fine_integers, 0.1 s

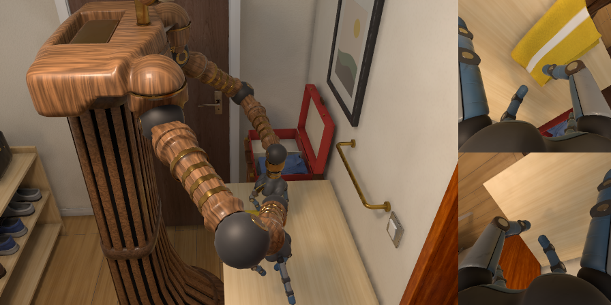R 402 -326 239, 0 0 -100, 94 33 0, 30, tips 0 -25 179, 144 0 159, 0 25 178, -145 0 159. L 447 46 167, -7 0 -100, -100 1 7, 52, tips 0 35 179, 143 0 160, 0 -36 179, -146 0 158. Base. Camera 223 -1177 1341, 4 81 -58, 100 -6 -1
40156,-32604,23860,18110,25627,37,3040,0,-2510,17876,14413,1,15930,2,2490,17847,-14454,0,15896,44724,4637,16686,21744,-21950,-774,5181,0,3542,17885,14306,1,16022,-10,-3600,17863,-14577,8,15757,0,0,0

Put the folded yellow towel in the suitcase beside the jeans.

40142,-32625,23859,18109,25627,40,3062,0,-2537,17936,14616,1,15727,42,2565,17918,-14629,0,15728,44964,4518,14117,21723,-21926,-827,5177,0,3535,17885,14717,1,15617,-9,-3612,17859,-14645,9,15707,23,10,-1
